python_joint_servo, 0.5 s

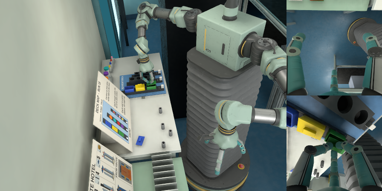R joints 74 82 -106 129 95 -73 -81, 286 -359 92, -3 15 -99, -86 50 10, 10, tips 0 -12 146, 12 6 147, -12 6 147. L joints 84 65 -75 105 -133 124 -93, 455 382 270, 0 0 -100, 0 -100 0, 142, tips 0 82 147, 71 -41 147, -71 -41 147. Torso joints 510. Base. Camera 962 723 1136, -36 -64 -67, -81 57 -11
right.servo_j([1.283, 1.437, -1.843, 2.252, 1.652, -1.268, -1.408])
right.gripper.move(0.010)
right.move_thumb(0.000, -0.012, 0.146)
right.move_index(0.012, 0.006, 0.147)
right.move_middle(-0.012, 0.006, 0.147)
left.servo_j([1.458, 1.130, -1.308, 1.832, -2.328, 2.158, -1.627])
left.gripper.move(0.142)
left.move_thumb(0.000, 0.082, 0.147)
left.move_index(0.071, -0.041, 0.147)
left.move_middle(-0.071, -0.041, 0.147)
torso.move(0.510)
base.move(0.000, 0.000, 0.000)

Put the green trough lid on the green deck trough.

right.servo_j([1.260, 1.433, -1.849, 2.214, 1.636, -1.231, -1.450])
right.gripper.move(0.000)
right.move_thumb(0.000, -0.009, 0.145)
right.move_index(0.001, 0.003, 0.142)
right.move_middle(-0.002, 0.003, 0.142)
